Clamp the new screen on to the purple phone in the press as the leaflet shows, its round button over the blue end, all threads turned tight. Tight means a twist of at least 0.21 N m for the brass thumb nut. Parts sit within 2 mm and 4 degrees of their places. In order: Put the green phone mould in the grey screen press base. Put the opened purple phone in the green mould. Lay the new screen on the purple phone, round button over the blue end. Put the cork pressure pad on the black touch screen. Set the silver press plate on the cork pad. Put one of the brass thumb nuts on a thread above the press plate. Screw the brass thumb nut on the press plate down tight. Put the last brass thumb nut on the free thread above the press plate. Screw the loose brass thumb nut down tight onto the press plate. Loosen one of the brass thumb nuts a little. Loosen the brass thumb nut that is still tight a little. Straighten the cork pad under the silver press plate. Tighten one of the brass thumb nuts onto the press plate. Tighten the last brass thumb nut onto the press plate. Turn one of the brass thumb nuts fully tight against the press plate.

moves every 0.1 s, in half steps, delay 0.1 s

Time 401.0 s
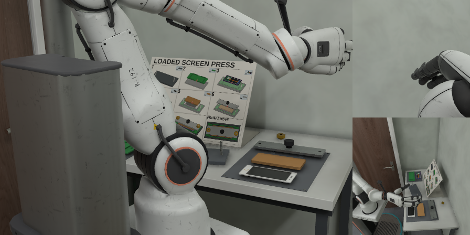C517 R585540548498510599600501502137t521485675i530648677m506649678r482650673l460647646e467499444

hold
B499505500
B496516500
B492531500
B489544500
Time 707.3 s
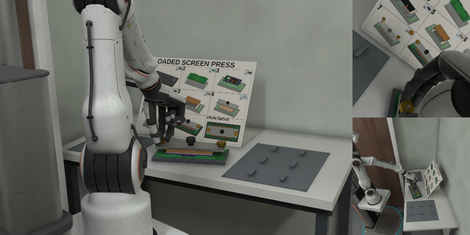C517 R487618595501600500547500588019t522546676i534586678m509586677r486557587l470557579e466503474

Rr499501496l500500497
hold
Rr499501496l500501497
R502500501
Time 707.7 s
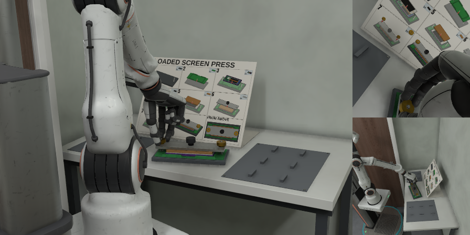C517 R487618595501600500547500588019t522546676i534586678m509586677r486558583l470557575e466503474

hold
Rt502526491i497486495m499490495r500502498l500501498
Rt502530490i497484495m499488495
Rt503533488i497483494m499487494r500502499
hold
R503500499500512500500
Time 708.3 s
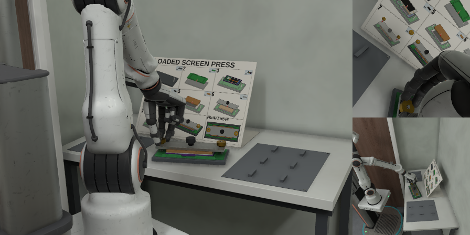C517 R487618595501600500547500588018t521546676i534585678m508585677r486561579l469559572e466503475

R503500499500528500500
R501500498500534500500
R503500499500538500500
R503500499501538498500t507530489i496485494
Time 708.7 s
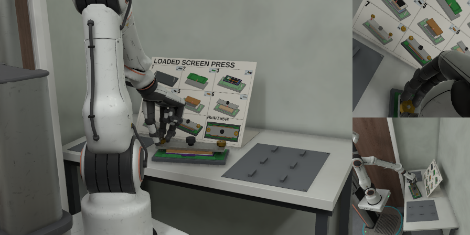C517 R486618595500600501564499577017t518547676i535584678m508586677r486561580l469559572e466503477

R503500499499538497500t509530489
R503500497498538499500t512532489m500486494
R504500495497538501500
R504500495498530499500t516532488m500484493
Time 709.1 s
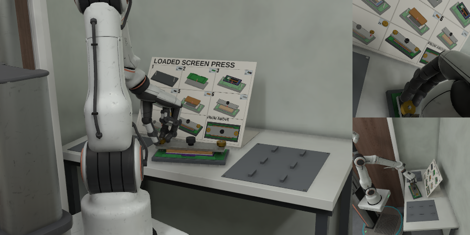C517 R486618596501600501582499557017t513547676i535583677m509587677r486561580l469559572e466503484

R504500495498522499500
R501500496498516499500t518532488i496484494
R501500498498514499500
R501500498499514502500
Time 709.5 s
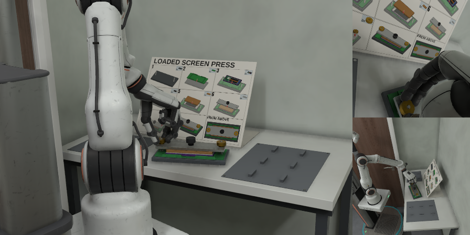C517 R487618595502600500590498544017t513547675i534584678m510587677r486561580l469559572e465504487

R501500498499514502500t519532488m498484493
R501500498500514500500
R500500500500514500500t521532488i496482493
R499500504500512500500t516532488i496480493m500489495
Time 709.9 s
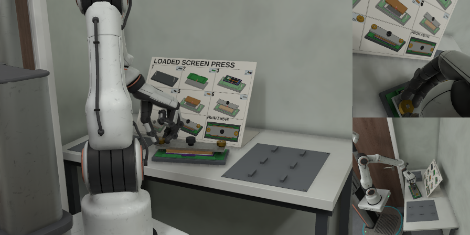C517 R487618595501600500594499535017t519547676i534586678m508583676r486561580l469559572e465504489

R498500506498512499500
R498500506500512500500
R498502506499512502500
R498502506499520502500
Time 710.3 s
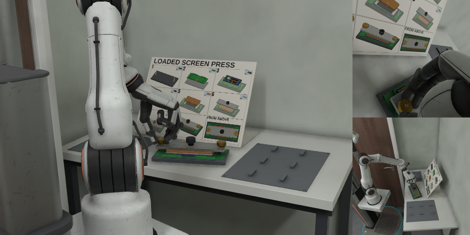C517 R487618594501600500597499526017t522547676i534587679m509582676r486561580l469559572e465504492

R498502506500530500500
R498502506498534499500
R498502506497536501500i496478492m499491496
R500502506499536502500
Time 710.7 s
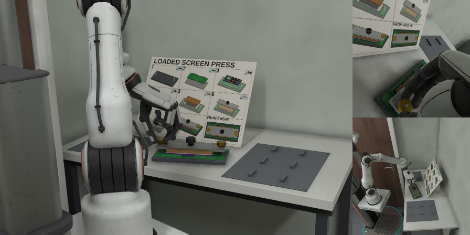C517 R487618594501600500600499507017t522547676i534587679m509582676r486561580l469559572e464506497

R500502506499536502500
R500502506497536501500
R500502506498536499500
R502502507500536500500t511532488m500494497
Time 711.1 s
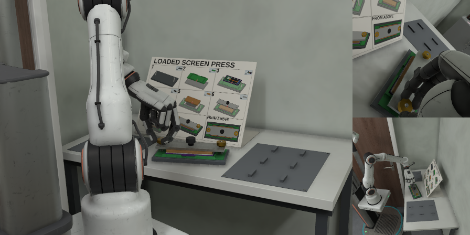C517 R486618595501600499597499476016t522547676i535587679m508581676r486561580l469559572e463509508

R503502505499536502500
R503502505499536502500
R503502505499538502500i494477491
R503502503499538502500
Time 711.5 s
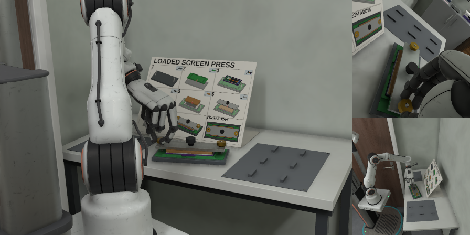C517 R486618595501600499587498450015t518548676i536587678m507582676r486561580l469559572e463513515

R504502501499536502500t518531488m500492496
R504502501499530502500
R502502501499520502500t522531488i496479492
R501498498500490500500
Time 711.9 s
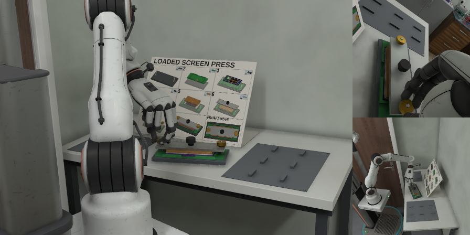C517 R487618595501600499574498433016t514548675i534586678m507583676r486561580l469559572e464515520

hold
Rt523532488i494477491
hold
hold
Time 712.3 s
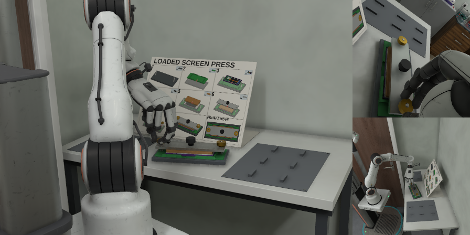C517 R486618595501600498578498437015t516548675i535587678m507582676r486561580l469559572e463514518

R501498498500500500500
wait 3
Rt514520494i496486495m500496498
Rt502503500i499498500m500499500
Rt500499500i500501500m500501500
Rt501499500i500501500m500501500
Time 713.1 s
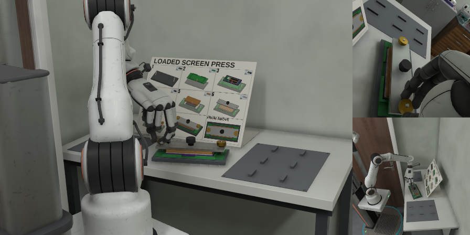C517 R486618595501600498579498438017t515548676i535588679m507582676r486561580l469559572e463514518

R501500498t502498500i500502500m500502500
Rt502498500i500502500m500503500
Rt503492500i499507499m500509500r500499502l501498503
Rt505487500i499512499m501517501r500495505l500498505
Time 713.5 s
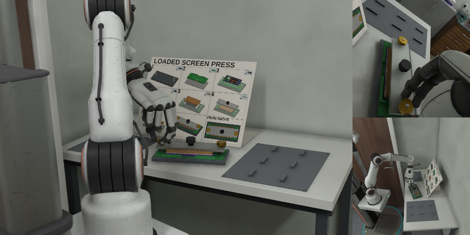C517 R486618595501600498578498437022t516545676i535590679m507585676r486561580l469559572e463514518

Rt504490500i499510499m501512501r500497509l501497508
Ri499504500m501505501r500499505l501498507
Rt501500501m501500501r500500503l501500504
Ri500498501r500500503l501500502
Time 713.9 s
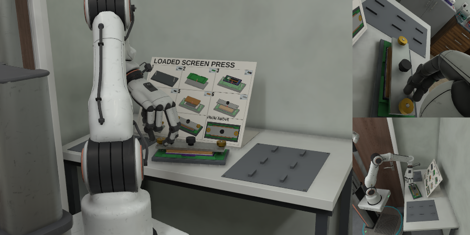C517 R486618595501600498578498437046t520533676i534601678m508599677r486557588l469556580e463515518

Ri500499500l501500503
Rr500500503
Rr500500503l500500502
Rr500500503
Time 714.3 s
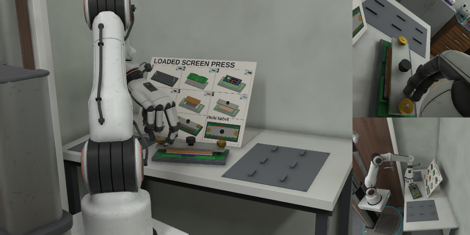C517 R486618595501600498578498437045t521534677i534599678m509599678r486557591l470556584e463514518

hold
hold
hold
R499498497502502501500
R499498497502504501500
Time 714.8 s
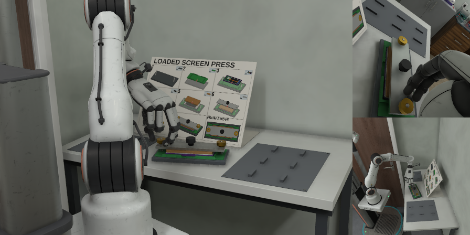C517 R486618595501600498578498437045t521534677i534599678m509599678r486557594l469556584e463514518

hold
hold
hold
hold
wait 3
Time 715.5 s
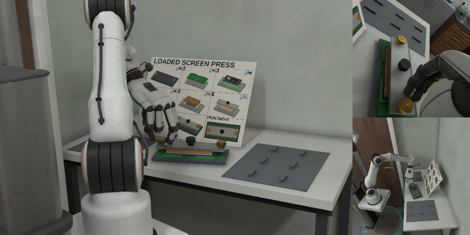C517 R486618595501600499577499436045t521534677i534599678m509599678r486557594l469556584e463514518

hold
hold
hold
hold
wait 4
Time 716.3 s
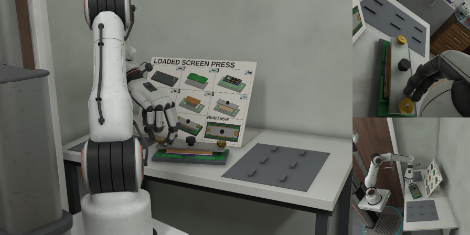C517 R486618595501600499577499436045t521534677i534599678m509599678r486557594l469556584e463514518

hold
hold
hold
hold
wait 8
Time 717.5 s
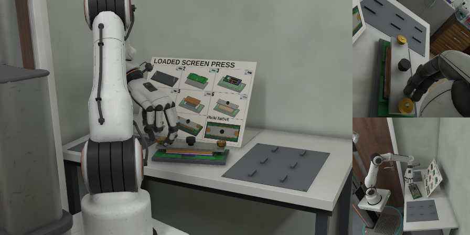C517 R486618595501600499577499436045t521534677i534599678m509599678r486557594l469556584e463514518

hold
hold
hold
hold
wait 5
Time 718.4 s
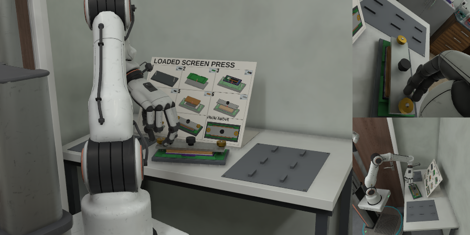C517 R486618595501600499577499436045t521534677i534599678m509599678r486557594l469556584e463514518

hold
R509480497
R519462494500498500500
R526462492500486500500
R533474490500474500500
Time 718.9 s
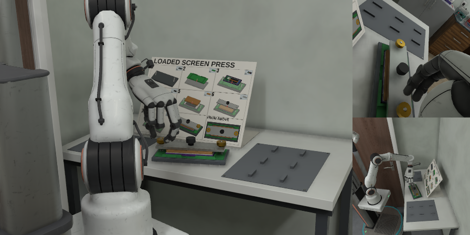C517 R489613595501600499578499438045t521534677i534599678m509599678r486557594l469556584e464512515

R533484490500468500500
R528490491500466500500
R524492491501464498500
R524492491503464499500
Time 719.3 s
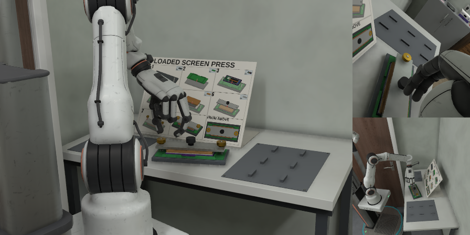C517 R495610593500600498591499459045t521534677i534599678m509599678r486557594l469556584e466508506

R526494492503462499500
R526494492503464499500
R526494492501464498500
R527494490501464498500
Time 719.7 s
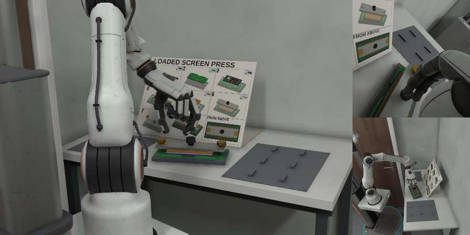C517 R501609592501600499599499486045t521534677i534599678m509599678r486557594l469556584e467505495

R527496490503464499500
R528496491502462501500
R526498492502464501500
R526498492503464499500
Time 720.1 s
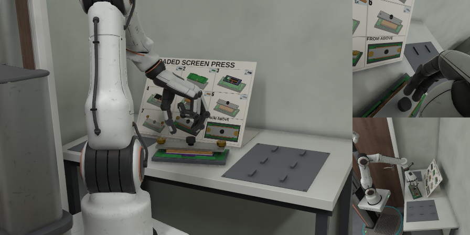C517 R506609591500600499599500512045t521534677i534599678m509599678r486557594l469556584e467504488

R527496490503464499500
R528496491503464499500
R528498492503464499500
R528498492503464499500
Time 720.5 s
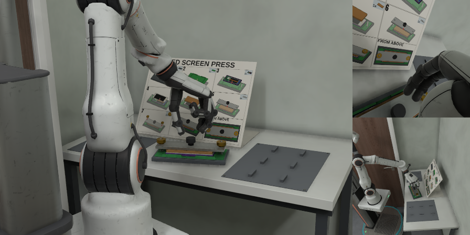C517 R511609589500600499592500539045t521534677i534599678m509599678r486557594l469556584e467503479

R526496492502464501500
R526498492502464501500
R528500491502464501500
R528500491502464501500
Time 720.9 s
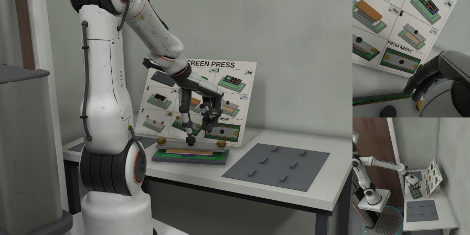C517 R517609588500600499577500564045t521534677i534599678m509599678r486557594l469556584e466503473

R526498492503466499500
R523498493503470499500
R523500493502474501500
R523502495502474501500
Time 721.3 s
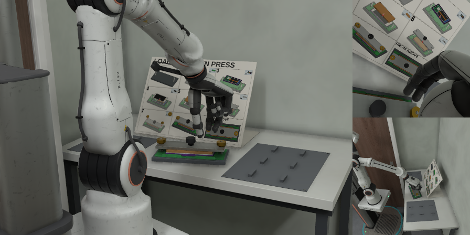C517 R522609586500600500557500582045t521534677i534599678m509599678r486557594l469556584e465503472

R523502495500472500500
R523502493500472500500
R526506492502472501500
R528508492502476501500
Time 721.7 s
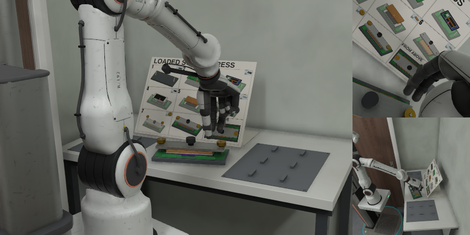C517 R527610585500600499539501592045t521534677i534599678m509599678r486557594l469556584e467503475

R526516492500486500500
R520520492500494500500
R510510495
hold
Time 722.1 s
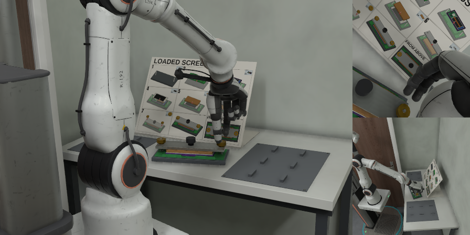C517 R532614584500600500527500596045t521534677i534599678m509599678r486557594l469556584e471503480

hold
hold
hold
R501506498
